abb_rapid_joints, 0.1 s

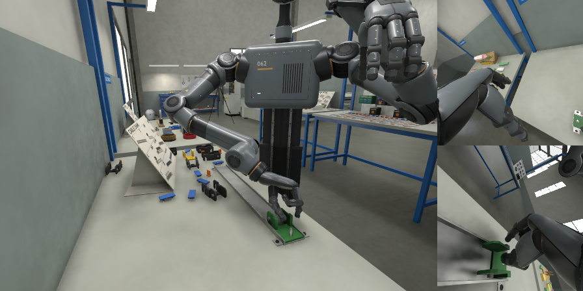R joints 42 43 -81 109 59 -18 -45, 440 80 47, 38 34 -86, -33 92 21, 14, tips 17 25 124, 25 67 125, 6 44 74, -13 40 66. L joints 41 43 -11 129 45 -115 46, 530 204 423, 0 0 -100, -100 0 0, 96, tips 17 13 122, 29 -106 123, 6 -107 125, -18 -107 121. Torso joints 787. Base. Camera 1014 92 410, -90 -35 -27, -36 93 -3
T_ROB_R: MoveAbsJ [42.2,42.8,-81.2,108.7,58.5,-18.0,-45.5], vmax, fine, tool0;
T_ROB_R: g_MoveTo 14.1;
T_ROB_R: Set_thumb [16.5,24.9,123.7];
T_ROB_R: Set_index [25.3,66.9,124.9];
T_ROB_R: Set_middle [5.6,44.1,74.2];
T_ROB_R: Set_ring [-13.1,40.1,66.0];
T_ROB_L: MoveAbsJ [40.6,43.3,-10.8,129.3,44.6,-115.1,45.9], vmax, fine, tool0;
T_ROB_L: g_MoveTo 96.0;
T_ROB_L: Set_thumb [16.9,12.6,122.0];
T_ROB_L: Set_index [29.1,-106.0,123.5];
T_ROB_L: Set_middle [5.6,-106.9,124.6];
T_ROB_L: Set_ring [-18.0,-107.0,121.0];
Set_torso [786.9];
Set_base [0.0,0.0,0.0];

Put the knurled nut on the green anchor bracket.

T_ROB_R: MoveAbsJ [43.2,45.1,-79.0,113.3,57.6,-21.1,-42.3], vmax, fine, tool0;
T_ROB_R: g_MoveTo 13.8;
T_ROB_R: Set_thumb [16.6,25.1,124.0];
T_ROB_R: Set_index [25.4,67.0,124.9];
T_ROB_R: Set_middle [5.6,44.1,75.0];
T_ROB_R: Set_ring [-13.3,40.1,66.0];
